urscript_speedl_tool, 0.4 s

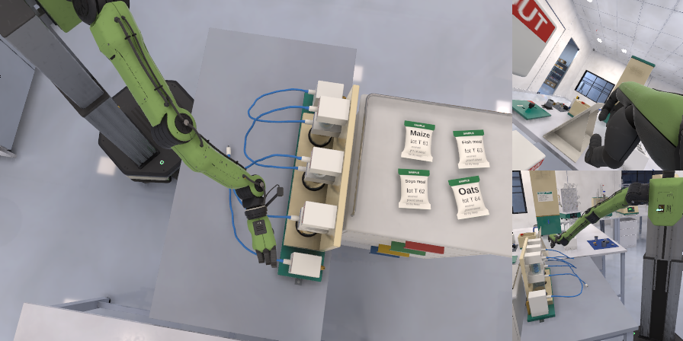R 41 1289 32, 21 73 -65, 10 -68 -73, 14, tips 17 26 106, 17 68 108, 7 43 74, -10 40 66. Base. Camera 1533, -1 97 22, 100 1 0

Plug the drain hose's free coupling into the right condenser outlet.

speedl(in_tool([-0.069, -0.116, 0.086, 0.53, 0.09, -0.45]), a=5)
rq_move(216)
set_thumb([0.000, 0.000, 0.000])
set_index([0.000, 0.000, 0.000])
set_middle([0.000, 0.000, 0.000])
set_ring([0.000, 0.000, 0.000])
set_base([0.000, 0.000, 0.000])
